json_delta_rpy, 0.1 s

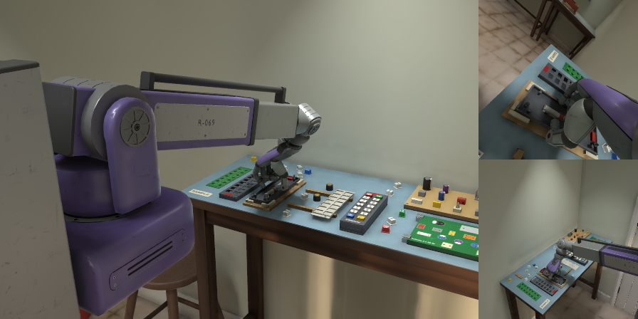R 667 61 19, -1 -9 -100, 7 99 -9, 14, tips 16 25 107, 18 72 107, 6 35 86, -8 31 77, -18 32 69. Base. Camera -411 -571 559, 78 53 -34, 55 -83 -3

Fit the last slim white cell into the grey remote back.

{"arm": {"position": {"x": 2.5, "y": 6.4, "z": 6.6}, "rotation": {"roll": 0.5, "pitch": -0.2, "yaw": -5.2}, "grip": 0.31, "thumb": {"thumb_x": 1.3, "thumb_y": -0.7, "thumb_z": -1.3}}}
